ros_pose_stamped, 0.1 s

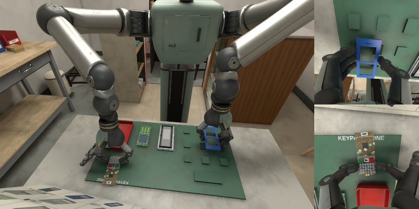R 590 -259 17, 25 1 -97, 1 -100 0, 36, tips 0 -28 128, 23 102 129, 0 26 130, -23 103 129. L 483 108 45, 0 3 -100, -7 -100 -3, 49, tips 0 36 145, 23 -31 147, 0 -31 147, -23 -31 147. Base. Camera 917 -84 543, -79 -4 -62, -5 100 0
right_pose: {position: {x: 0.5904, y: -0.2585, z: 0.0170}, orientation: {x: -0.992, y: -0.006, z: -0.126, w: 0.002}}
right_gripper: {position: 0.0358}
right_thumb: {thumb_x: 0.0000, thumb_y: -0.0276, thumb_z: 0.1285}
right_index: {index_x: 0.0230, index_y: 0.1025, index_z: 0.1292}
right_middle: {middle_x: 0.0000, middle_y: 0.0259, middle_z: 0.1302}
right_ring: {ring_x: -0.0230, ring_y: 0.1026, ring_z: 0.1290}
left_pose: {position: {x: 0.4830, y: 0.1076, z: 0.0446}, orientation: {x: -0.999, y: 0.033, z: -0.001, w: 0.017}}
left_gripper: {position: 0.0494}
left_thumb: {thumb_x: 0.0000, thumb_y: 0.0356, thumb_z: 0.1451}
left_index: {index_x: 0.0230, index_y: -0.0315, index_z: 0.1466}
left_middle: {middle_x: 0.0000, middle_y: -0.0315, middle_z: 0.1466}
left_ring: {ring_x: -0.0230, ring_y: -0.0314, ring_z: 0.1466}
base: {forward: 0.0000, left: 0.0000, turn_left: 0.000}

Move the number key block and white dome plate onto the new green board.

right_pose: {position: {x: 0.5901, y: -0.2576, z: 0.0113}, orientation: {x: -0.992, y: -0.004, z: -0.125, w: 0.002}}
right_gripper: {position: 0.0361}
right_thumb: {thumb_x: 0.0000, thumb_y: -0.0277, thumb_z: 0.1284}
right_index: {index_x: 0.0230, index_y: 0.1024, index_z: 0.1293}
right_middle: {middle_x: 0.0000, middle_y: 0.0262, middle_z: 0.1300}
right_ring: {ring_x: -0.0230, ring_y: 0.1023, ring_z: 0.1290}
left_pose: {position: {x: 0.4830, y: 0.1074, z: 0.0446}, orientation: {x: -0.999, y: 0.033, z: -0.001, w: 0.016}}
left_gripper: {position: 0.0343}
left_thumb: {thumb_x: 0.0000, thumb_y: 0.0285, thumb_z: 0.1442}
left_index: {index_x: 0.0230, index_y: -0.0270, index_z: 0.1458}
left_middle: {middle_x: 0.0000, middle_y: -0.0269, middle_z: 0.1458}
left_ring: {ring_x: -0.0230, ring_y: -0.0269, ring_z: 0.1458}
base: {forward: 0.0001, left: -0.0001, turn_left: 0.000}
